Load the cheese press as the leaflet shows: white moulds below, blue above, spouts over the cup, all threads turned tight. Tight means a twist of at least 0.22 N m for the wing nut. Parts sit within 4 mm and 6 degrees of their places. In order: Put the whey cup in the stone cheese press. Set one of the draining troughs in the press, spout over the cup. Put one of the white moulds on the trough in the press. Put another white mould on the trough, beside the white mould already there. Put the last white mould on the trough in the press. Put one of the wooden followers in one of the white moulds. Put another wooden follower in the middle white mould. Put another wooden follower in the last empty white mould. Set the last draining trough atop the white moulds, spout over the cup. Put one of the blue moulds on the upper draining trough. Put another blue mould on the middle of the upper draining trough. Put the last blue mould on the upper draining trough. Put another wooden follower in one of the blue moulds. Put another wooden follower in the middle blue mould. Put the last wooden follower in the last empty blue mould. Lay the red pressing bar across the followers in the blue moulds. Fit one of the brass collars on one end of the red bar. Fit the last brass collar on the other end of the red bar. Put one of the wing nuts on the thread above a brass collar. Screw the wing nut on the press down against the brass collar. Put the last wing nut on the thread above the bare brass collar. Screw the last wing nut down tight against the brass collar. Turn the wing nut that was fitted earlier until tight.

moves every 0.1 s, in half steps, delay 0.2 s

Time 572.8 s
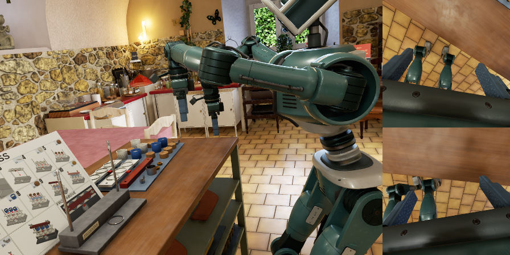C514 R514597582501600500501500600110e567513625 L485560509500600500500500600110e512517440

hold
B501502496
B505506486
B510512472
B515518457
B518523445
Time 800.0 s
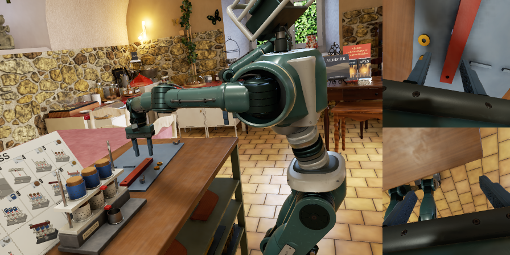C514 R534597618501600500544500590110e601513635 L434607562500600499403500523051e472541498

hold
hold
L489504485500500500493
L477512468
L466520451
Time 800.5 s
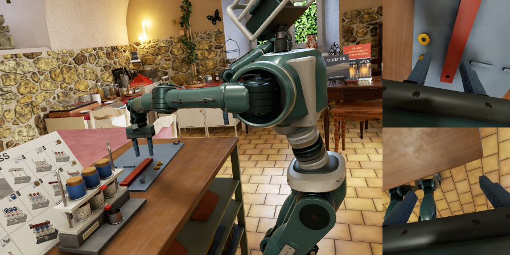C514 R534597618501600500544500590110e602513635 L434608563500600499403500523051e472541499

L466526447
L474534459
L485542479
L494540493
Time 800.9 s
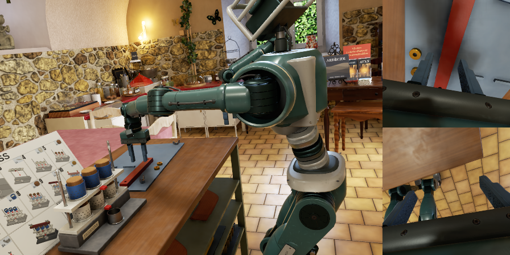C514 R534597618501600500544500590110e602513635 L429610555500600499403500523044e469542492

L499534497
L500522500502500501500
L500514500
L500508500
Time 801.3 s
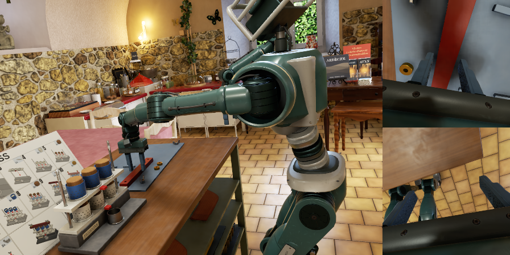C514 R534597618501600499544500590110e602513635 L426618551500600499403500523044e468547492

hold
hold
hold
L500500500500500500479
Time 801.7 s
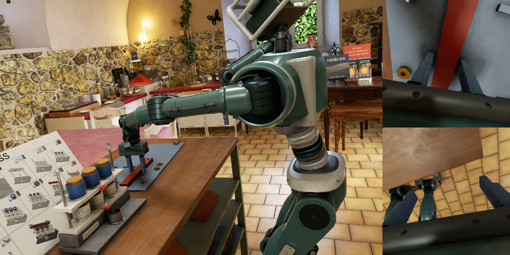C514 R534597618501600500544500590110e602513635 L426621551500600500403500523044e468548491

hold
hold
hold
hold
hold
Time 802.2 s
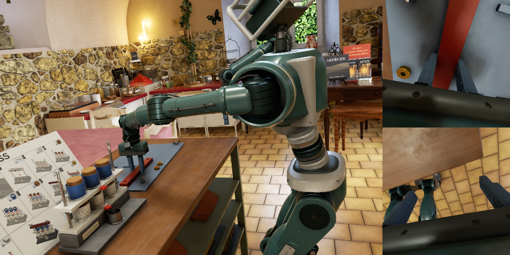C514 R534597618501600500544500590110e602513635 L426621551500600500403500523032e468548491

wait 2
L500476500
L500450500
L499424493
L498410484
L495402465e485436459
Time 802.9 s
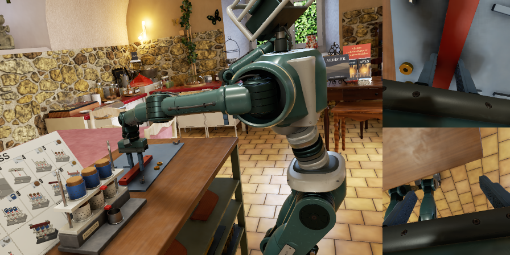C514 R534597618501600500544500590110e602513635 L426617551500600500403500523031e468545490

L492402447499502497500
L490404433
L488408430500504500500
L488408430500504500500
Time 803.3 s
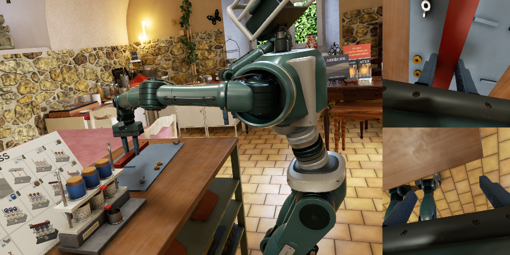C514 R534597618501600499544500590110e602513635 L426600546500600500403500523031e465533481

L489408428500504500500
L488410425
L487416423498504499500
L487424412
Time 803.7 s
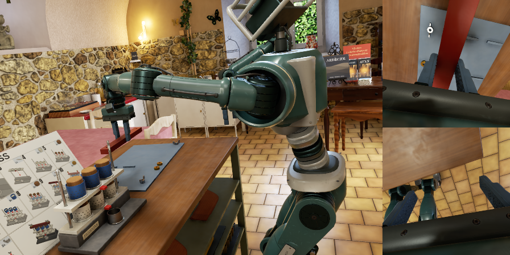C514 R534597618501600499544500590110e602513635 L423578530500600501403500526031e464523467

L487442403498504499500
L483462393e515484424
L482480388500504500500
L482494388
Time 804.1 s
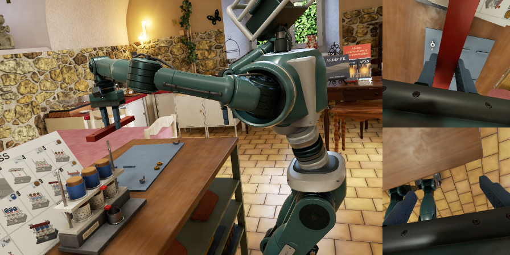C514 R534597618501600499544500590110e602513635 L421562512500600500404500528031e466517453

L483502386
L481508386498502499500
L482512388
L486514401
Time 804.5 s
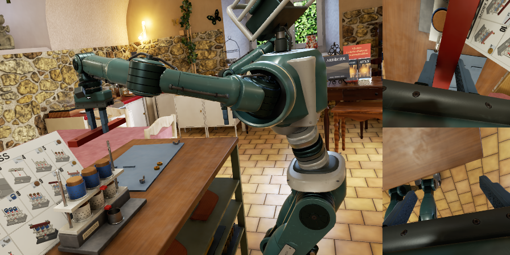C514 R534597618501600499544500590110e602513635 L417560488500600500405500530031e470518436

L487512418
L490508441
L495506461
L497504481
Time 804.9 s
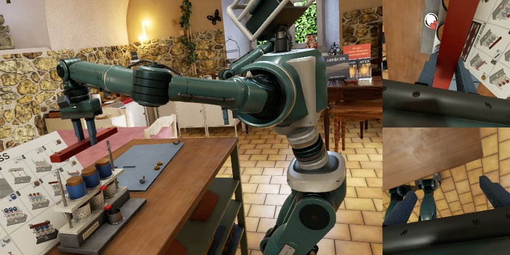C514 R534597618501600500544500590110e602513635 L414563467500600500405500531031e474522425

hold
hold
hold
hold
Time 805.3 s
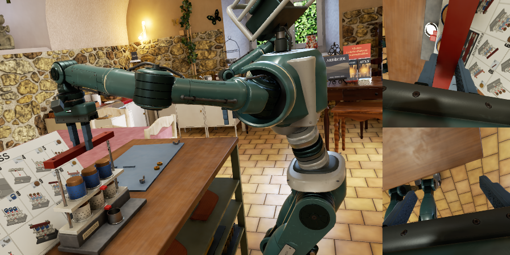C514 R534597618501600500544500590110e602513635 L413564462500600500405500531031e475523422

hold
L500500500
L500504500
L500510500
L500512500
L502510501e503496497
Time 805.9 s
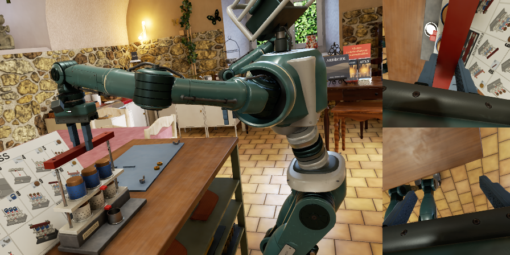C514 R534597618501600500544500590110e602513635 L413564462500600500405500531031e475523422

L502508501
L500506500
L500508500
hold
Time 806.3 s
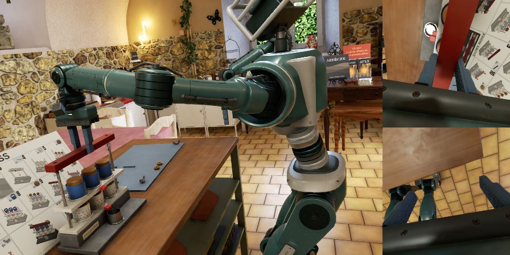C514 R534597618501600500544500590110e602513635 L413566462500600500405500531031e475523422

hold
hold
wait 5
L500504500
L500510500
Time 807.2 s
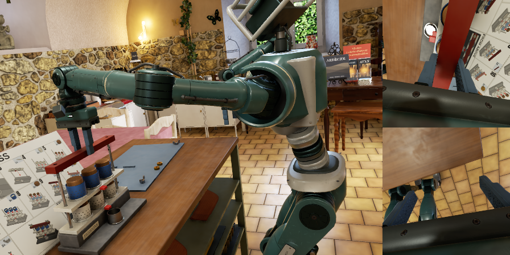C514 R534597618501600500544500590110e602513635 L413567462500600500405500531031e475523422

L500520500
L500528500
L500534500
L500536500
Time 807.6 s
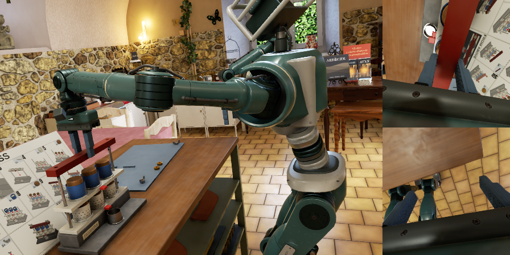C514 R534597618501600500544500590110e602513635 L413570462500600500405500531031e475524421

L500530500
L500522500
L502516501
L501514503
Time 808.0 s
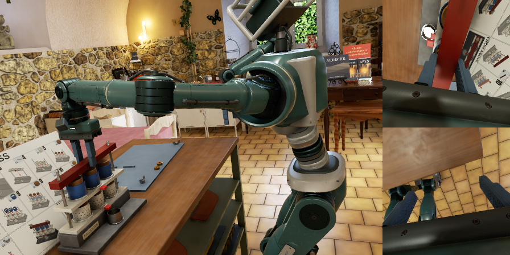C514 R534597618501600500544500590110e602513635 L413576462500600500405500531032e475526420

hold
hold
L498500499500500500500
hold
hold
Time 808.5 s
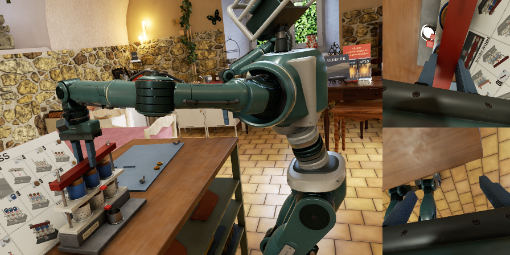C514 R535597618501600500544500590110e601513635 L413576462499600500405499531031e475526420

hold
L500500500
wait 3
L500500500500500500510
L500500500500500500509
hold
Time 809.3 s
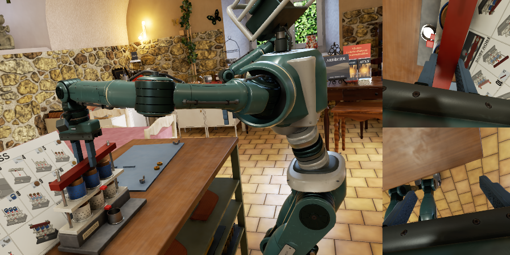C514 R534597618501600500544500590110e602513635 L413576462499600500405500531031e475527420

hold
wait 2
L501486503501500498500
L503470508
L511456531
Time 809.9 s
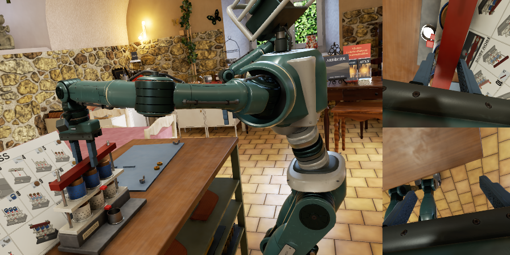C514 R534597618501600500544500590110e602513635 L413576462500600500405500531040e475527420

L520454556
L528468583
L532488598
L534512604
